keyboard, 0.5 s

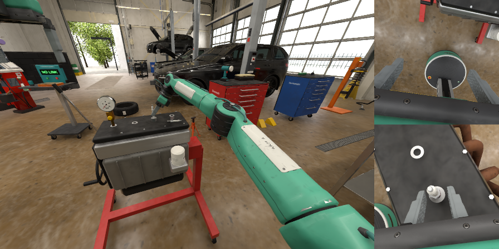R -192 283 681, -57 82 -2, -3 0 100, 36. L -400 0 363, 0 100 0, 95 0 32, 110. Camera 336, 0 47 88, 100 0 0

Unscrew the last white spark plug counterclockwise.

R> d3 r4 s9 e37 L> d1
